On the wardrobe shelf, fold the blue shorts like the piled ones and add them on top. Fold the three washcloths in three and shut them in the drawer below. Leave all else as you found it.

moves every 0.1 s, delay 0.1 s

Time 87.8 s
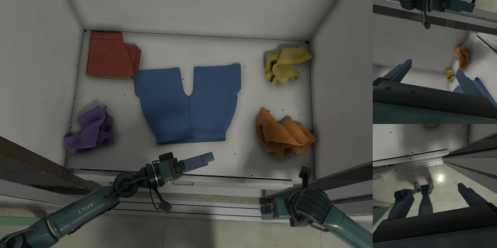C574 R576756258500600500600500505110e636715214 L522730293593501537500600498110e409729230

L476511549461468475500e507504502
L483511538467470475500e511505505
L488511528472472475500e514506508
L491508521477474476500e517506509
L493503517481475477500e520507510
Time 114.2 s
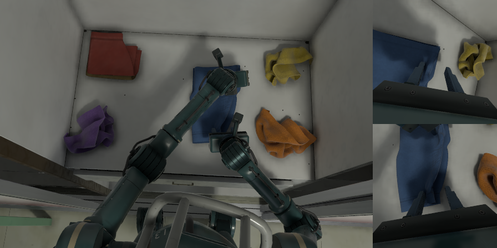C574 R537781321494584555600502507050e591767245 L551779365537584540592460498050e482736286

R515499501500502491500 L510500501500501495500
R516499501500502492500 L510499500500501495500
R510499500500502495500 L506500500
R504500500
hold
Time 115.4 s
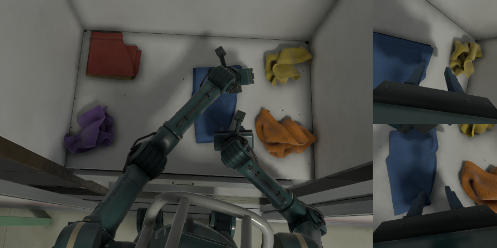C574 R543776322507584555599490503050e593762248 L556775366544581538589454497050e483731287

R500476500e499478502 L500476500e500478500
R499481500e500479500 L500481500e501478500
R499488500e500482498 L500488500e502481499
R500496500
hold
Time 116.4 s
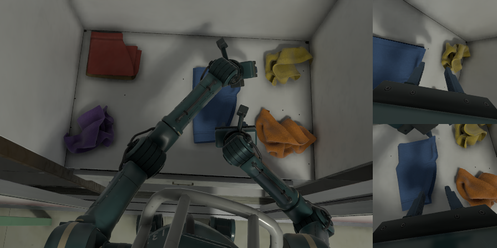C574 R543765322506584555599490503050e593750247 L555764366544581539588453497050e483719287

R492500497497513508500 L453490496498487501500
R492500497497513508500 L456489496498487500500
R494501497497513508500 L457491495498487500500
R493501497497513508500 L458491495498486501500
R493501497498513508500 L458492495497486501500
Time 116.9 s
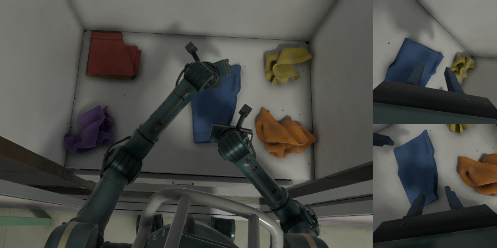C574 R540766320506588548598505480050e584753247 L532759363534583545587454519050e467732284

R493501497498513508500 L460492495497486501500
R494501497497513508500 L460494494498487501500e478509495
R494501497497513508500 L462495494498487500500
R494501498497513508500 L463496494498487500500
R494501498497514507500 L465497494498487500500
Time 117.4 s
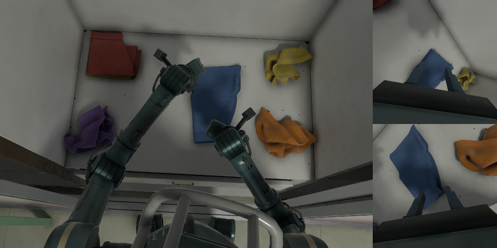C574 R536766319503591542589517457050e576756246 L511755360522585548579456542050e456738280

R494501497497515506500 L466499494499486498500
R494502497497516506500 L467500493499485496503
R494502497497517505500 L467500492500485494500
R494502497496517505500 L468500493500485494503
R494503497496517505500 L469501492500485494500
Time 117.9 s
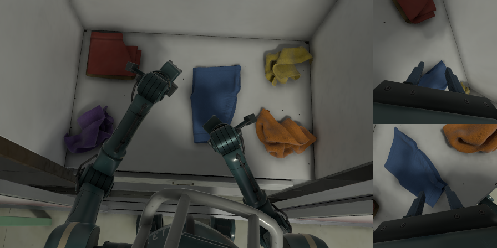C574 R533767318504593536570523432050e566757244 L493755356515584552563452561054e448743274

R495504498496517505500 L469500492500485494500
R496504497496517505500e486499501 L470500492500485494500e487508486
R495504497496517505500e492498503 L471500492500485494503
R495504498496518505500e497498505 L472500491500485494500
R495505498496518505500e499498505 L473499491500484494500
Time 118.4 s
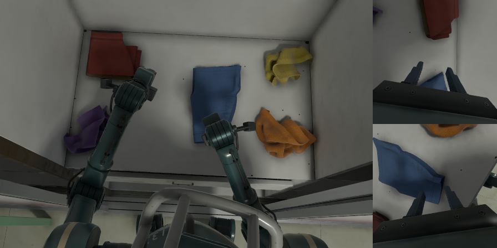C574 R530769316504596527543522413050e558756244 L477755352510583555538446575057e442748266

R496505498497517505500e500499504 L473500491500484494500
R496506498496517505500e500499503 L474500490500485494503
R496506497496517505500e500499504 L475500490500485494500
R496505498496516504500e500499503 L478500491500486495500
R498503499498510503500e500499502 L486500494500491497500
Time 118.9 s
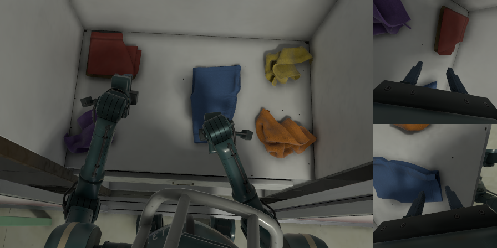C574 R528772315502598518511518402050e558755247 L463755347504582557509443582060e439752258

hold
hold
hold
hold
R500508502499500500500
R499515504498499500497
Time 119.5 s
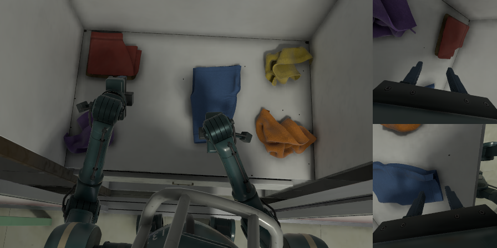C574 R528772315501599517505517402050e558755247 L461755346502582557504443582060e439753256

R499517504498499500500
R499515504498499500500
R500514503498499500500
R500512502498499500500
R500510500
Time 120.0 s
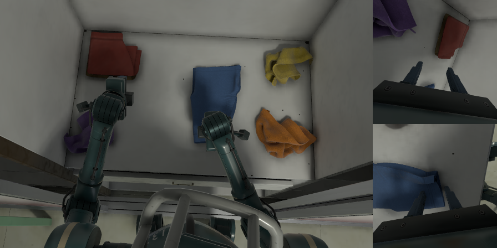C574 R528780317501599513507513401047e558755247 L461755346502582557504443582060e439753256

R500509500
R500507500
R500506500
hold
hold
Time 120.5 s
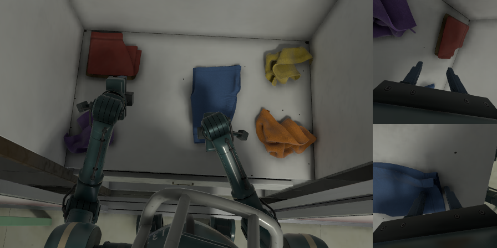C574 R527785317501599512507512401047e558756246 L461755346502582557504443582060e439753256

hold
R500500501499500500494
R500500502499500500488
R500500503500500500500
R500501503500500500492
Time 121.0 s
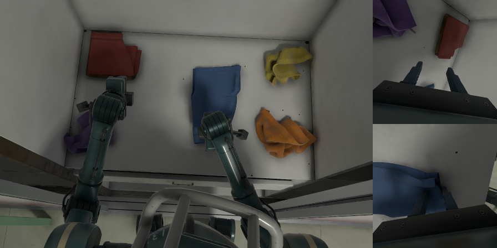C574 R527785318501599512507512401035e558755247 L461755346502582557504443582060e439753256

R500501503
R500501502500500500494
R500501502
R500501503500500500493
R500501503
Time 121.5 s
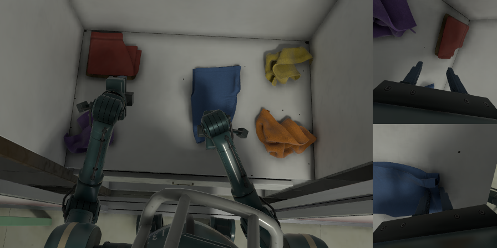C574 R527785319501599512507512401020e558755248 L461755346502582557504443582060e439753256

R500502503500500500494
R500502503
R500502503500500500495
R500502503
R500503503
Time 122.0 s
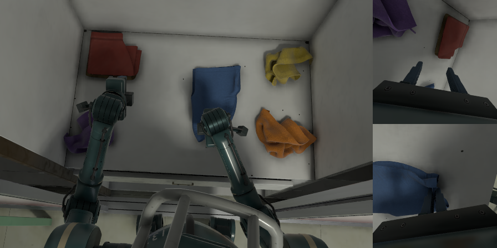C574 R527784321501599512507512401007e557754249 L461755346502582557504443582060e439753256

R500502503
R500502503
hold
hold
hold
R500497501501500500500
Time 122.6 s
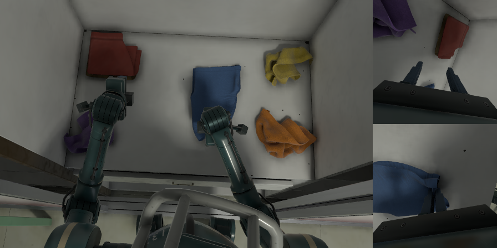C574 R527784322501599512507512401006e557754250 L461755346502582557504443582060e439753256

R500491503503500500500
R499487505504500500500
R499486505505500499495
R500487506505500499500e504499504
R500488508504500500500
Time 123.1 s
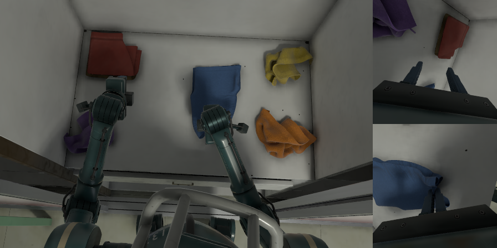C574 R527779323501598518507518402005e557754250 L461755346502582557504443582060e439753256

R500488509504500500500
R499488509504500500500
R499489510504500500500
R499488512504500500500
R499488515503500500500
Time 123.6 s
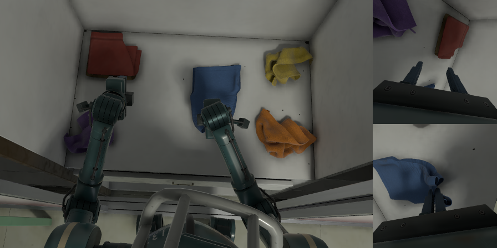C574 R527773328501597525507525403004e558753253 L461755346502582557504443582060e439753256

R499488517503500500500
R499488520503500500500
R499489521503500500500
R499490521503500500500
R498492521504500500500
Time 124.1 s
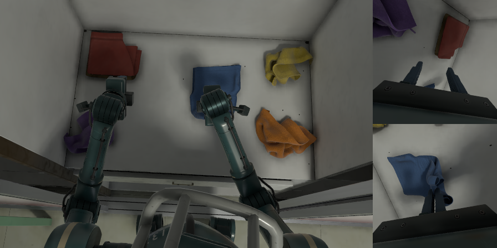C574 R526767338502596530507529405004e556749260 L461755346502582557504443582060e439753256

R498494521504499500500
R499496520503499500500
R499498519503500500500
R499501519503500501500
R499502519503500501500
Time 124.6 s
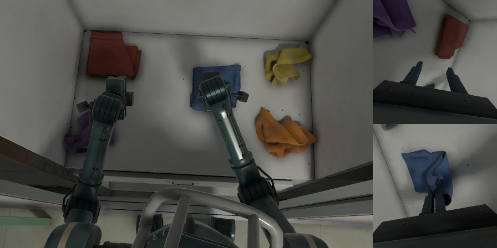C574 R525764348501594535507535406004e555745267 L461755346502582557504443582060e439753256

R499503518503500501500
R499504518503500501500
R499505518503500501500e502493509
R499504518
R499505517503499500500
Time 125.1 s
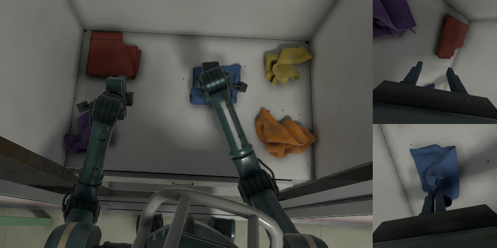C574 R525766358500592539506539408004e554741271 L461755346502582557504443582060e439753256

R499505516503499501500
R499506515503500501500
R499505515
R499506514502500500500
R499507514502500500500
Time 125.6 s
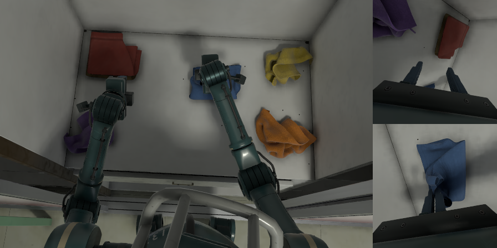C574 R524769367499591542506542409004e554737275 L461755346502582557504443582060e439753256

R499508513502500501500
R499509513502500501500
R499509513502499500500
R499510512502499500500
R499510511
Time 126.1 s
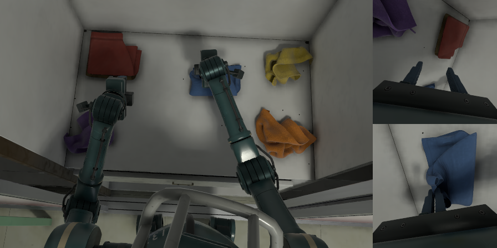C574 R524773374498589545507545411004e552733279 L461755346502582557504443582060e439753256

R499512510502500501500
R499511510
R500507506
R500502502501500500500
hold
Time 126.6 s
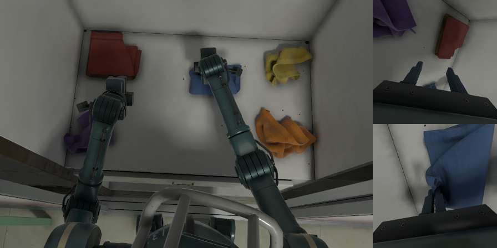C574 R524778378497589546506547412004e551729282 L461755346502582557504443582060e439753256

hold
hold
R500498502502500500510
R500496504504500500521
R500496505505500500500
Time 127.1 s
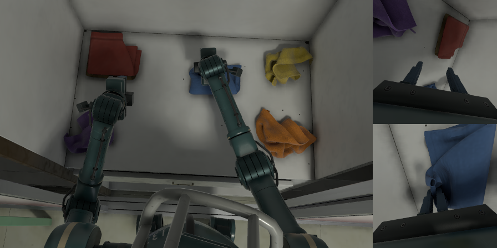C574 R524777379497587549506549413014e551730281 L461755346502582557504443582060e439753256

R500496505504500500519
R499496505504500500500
R499497506505500500516
R499499506505500500500
R500499506505500501500
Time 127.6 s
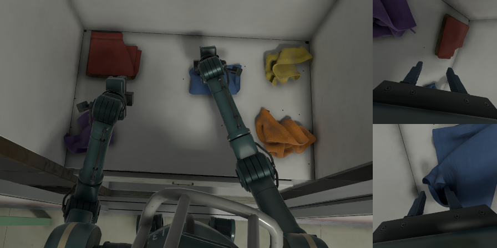C574 R523775381497583556506556417050e552731280 L461755346502582557504443582060e439753256

R500500506505500501500
R500500507505500501500
R499500508506500501500
R500500509506500501500
R500501508506499500500
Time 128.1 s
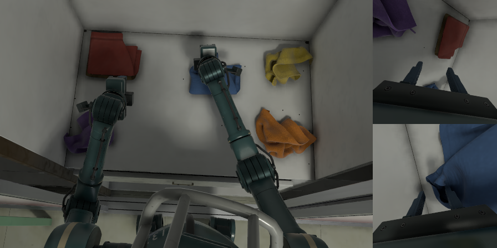C574 R523775385496577564505564423050e552732280 L461755346502582557504443582060e439753256

R500500509506499500500
R499501508505500501500
R499500508505500501500
R499500508506500501500
R500500508506500500500
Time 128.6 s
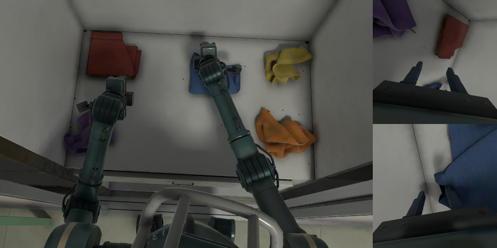C574 R523775390495570571505571430050e552732280 L461755346502582557504443582060e439753256

R499500508505500500500
R499499508505500501500
hold
hold
R500500500
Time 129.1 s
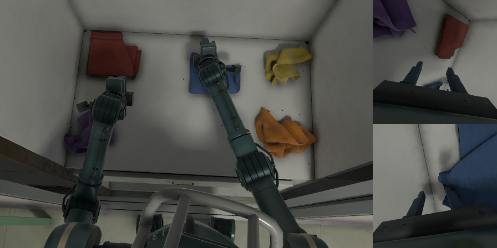C574 R523775393494565576504576435050e552731281 L461755346502582557504443582060e439753256

hold
R500499500
R501491498
R503483496499500500500
R504479494
R505478494498500500500
